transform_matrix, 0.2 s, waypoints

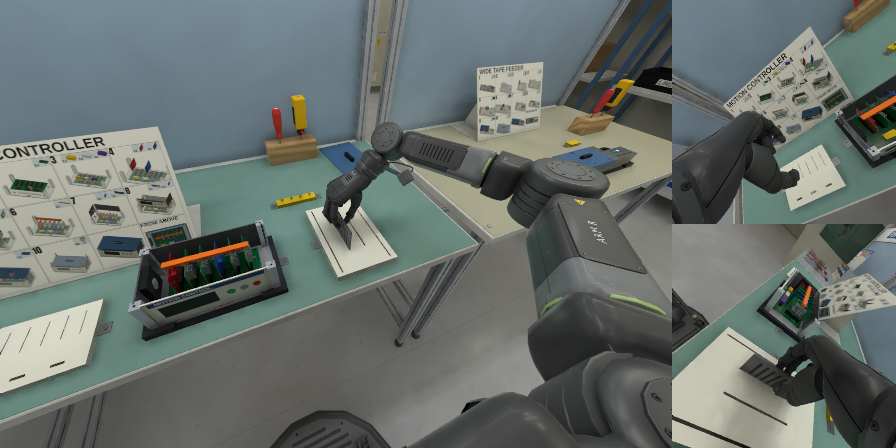R 508 -227 70, 0 6 -100, 0 100 6, 12, tips 15 34 125, 24 61 126, 6 60 126, -10 40 66, -21 40 59. L 439 341 272, 0 0 -100, -100 -2 0, 30, tips 15 -15 124, 15 -78 126, 6 -44 74, -10 -40 66, -22 -38 59. Base. Camera 98 -32 504, 65 -29 -70, -38 -92 2
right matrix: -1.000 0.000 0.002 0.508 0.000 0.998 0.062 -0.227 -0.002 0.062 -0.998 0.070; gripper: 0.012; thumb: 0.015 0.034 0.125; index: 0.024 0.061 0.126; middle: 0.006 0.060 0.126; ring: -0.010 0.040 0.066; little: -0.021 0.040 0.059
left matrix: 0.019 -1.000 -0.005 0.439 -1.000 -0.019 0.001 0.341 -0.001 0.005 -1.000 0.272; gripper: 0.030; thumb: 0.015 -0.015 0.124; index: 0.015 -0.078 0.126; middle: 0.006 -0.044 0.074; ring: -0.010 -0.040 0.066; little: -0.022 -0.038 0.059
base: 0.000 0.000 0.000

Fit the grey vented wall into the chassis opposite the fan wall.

right matrix: -1.000 -0.001 0.001 0.508 -0.001 0.999 0.054 -0.227 -0.001 0.054 -0.999 0.070; gripper: 0.001; thumb: 0.015 0.040 0.124; index: 0.024 0.054 0.125; middle: 0.006 0.054 0.125; little: -0.022 0.040 0.058
left matrix: 0.019 -1.000 -0.004 0.440 -1.000 -0.019 0.001 0.341 -0.001 0.004 -1.000 0.273; gripper: 0.031; middle: 0.006 -0.044 0.073; little: -0.021 -0.039 0.059
